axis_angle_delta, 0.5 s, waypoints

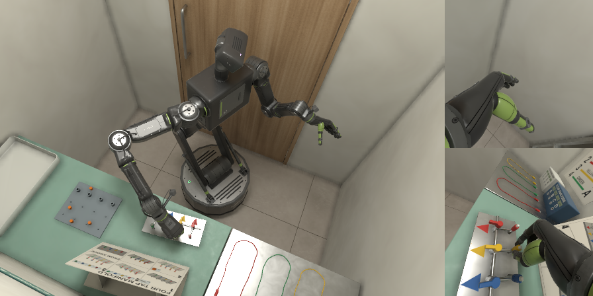R 344 -555 63, 2 0 -100, 99 14 2, 2, tips 14 34 124, 16 57 125, 7 45 63, -10 43 56, -22 42 50. L 522 278 184, 82 -30 -49, -29 -95 9, 96, tips 15 12 123, 21 -106 124, 4 -106 125, -13 -107 122, -28 -104 102. Base. Camera 756 -723 1542, -35 36 -86, 68 73 3

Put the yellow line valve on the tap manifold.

right position: 0.0 0.0 0.0; rotation: -0.01 0.00 -1.00 29.1; gripper: 0.1; thumb: 0.3 1.6 -0.5; index: 0.3 -1.5 -0.6; middle: 0.0 0.0 0.0; ring: 0.0 0.0 0.0; little: 0.1 -0.1 0.1
left position: 0.0 0.0 0.0; rotation: 0.98 -0.17 0.08 0.1
base: 0.0 0.0 0.0
